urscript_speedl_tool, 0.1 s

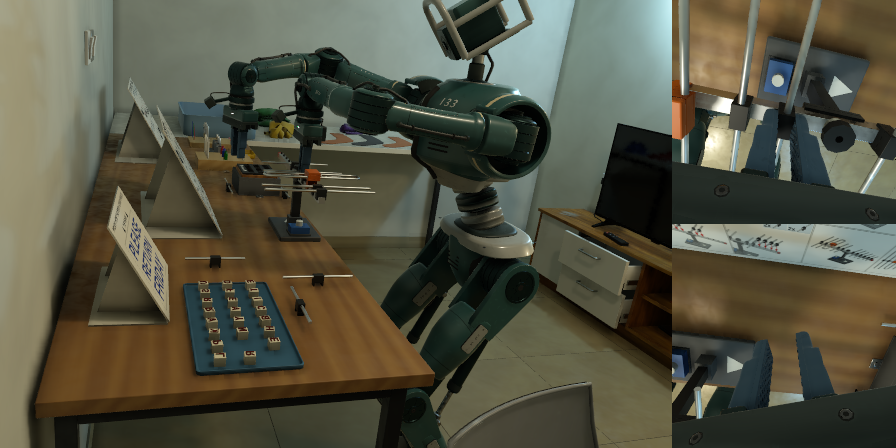R -233 326 1606, 0 100 2, -62 -2 78, 23. L -47 326 1484, -1 100 0, -28 0 96, 13. Base. Camera 509, 3 30 95, 99 -11 0

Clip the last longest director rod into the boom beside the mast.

speedl(in_tool([0.000, 0.000, 0.000, 0.00, 0.00, 0.00]), a=5) # right
rq_move(203) # right
speedl(in_tool([-0.001, 0.000, 0.004, 0.00, 0.00, 0.00]), a=5) # left
rq_move(255) # left
set_base([0.000, 0.000, 0.00])
